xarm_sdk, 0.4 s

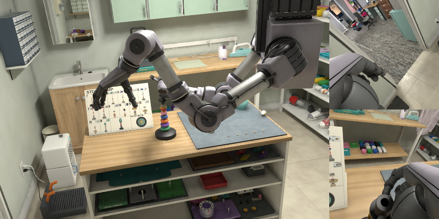R 603 -319 241, 36 -6 -93, -30 -95 -6, 19, tips 15 23 108, 23 70 110, 5 43 72, -11 40 64, -27 38 58. L 593 425 535, 0 0 -100, -100 0 0, 96, tips 15 12 123, 26 -105 124, 5 -106 125, -16 -106 122, -40 -102 103. Base. Camera 254 1270 901, 19 -89 -41, -98 -18 -8
right.set_servo_cartesian([603.3, -318.9, 240.8, -176.5, -21.3, -18.7])
right.set_gripper_position(166)
right.move_thumb(15.1, 23.0, 108.2)
right.move_index(23.0, 70.1, 109.5)
right.move_middle(5.0, 43.4, 71.7)
right.move_ring(-11.3, 40.0, 63.9)
right.move_little(-27.1, 37.6, 58.1)
left.set_servo_cartesian([592.6, 424.8, 535.4, 180.0, -0.1, -90.0])
left.set_gripper_position(850)
left.move_thumb(15.0, 12.0, 123.1)
left.move_index(25.9, -105.4, 124.4)
left.move_middle(5.0, -106.2, 125.3)
left.move_ring(-16.1, -106.4, 121.7)
left.move_little(-39.7, -102.0, 103.2)
base.move(0.0, 0.0, 0.0)

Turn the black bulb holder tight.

right.set_servo_cartesian([604.5, -320.0, 241.3, -177.1, -21.7, 36.7])
right.move_thumb(15.3, 23.1, 108.2)
right.move_index(22.7, 70.6, 109.5)
right.move_middle(5.0, 43.6, 74.0)
right.move_ring(-11.3, 40.0, 65.8)
right.move_little(-27.1, 37.7, 59.4)
left.set_servo_cartesian([592.6, 424.5, 534.9, 180.0, 0.0, -90.0])
